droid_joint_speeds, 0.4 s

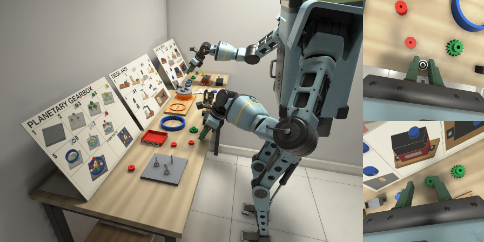R joints 40 35 -16 70 -151 66 17, 599 -472 86, 53 -13 -84, -25 -97 0, 45. L joints 15 45 -40 122 -162 78 52, 366 252 30, 44 1 -90, 1 -100 0, 21. Torso joints 518. Base. Camera 234 1082 576, 23 -84 -49, -96 -27 0

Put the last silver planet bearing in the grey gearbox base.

[0.00, 0.00, 0.00, 0.00, 0.00, 0.00, 0.00, 0.60, 0.11, 0.17, 0.30, 0.12, 0.29, 0.28, 0.12, 0.92, 0.000, 0.000, 0.000, 0.000]
